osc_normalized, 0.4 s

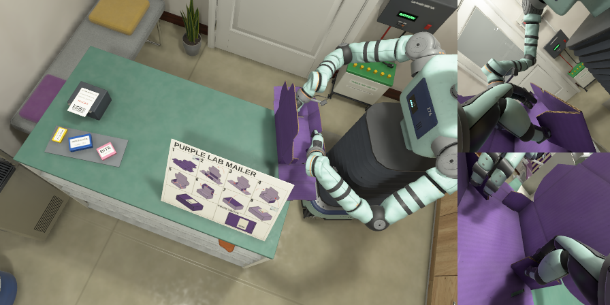R 531 -66 920, 18 -1 -98, 70 71 12, 0, tips 12 32 103, 18 41 105, 2 42 104. L 432 57 943, -7 -34 -94, 20 92 -34, 49, tips 12 -9 104, 18 -71 105, 3 -70 105. Base. Camera 872 575 2101, -8 -38 -92, -100 1 8

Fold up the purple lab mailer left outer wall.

[0.000, 0.000, 0.000, 0.000, 0.000, 0.000, 1.00, 0.000, 0.000, 0.000, 0.000, 0.000, 0.000, 0.000, 0.000, 0.000, 0.024, 0.035, 0.011, -0.006, 0.003, 0.022, -0.22, 0.003, 0.008, 0.000, 0.000, 0.000, 0.000, 0.000, 0.000, 0.000, 0.000, 0.000, 0.000]
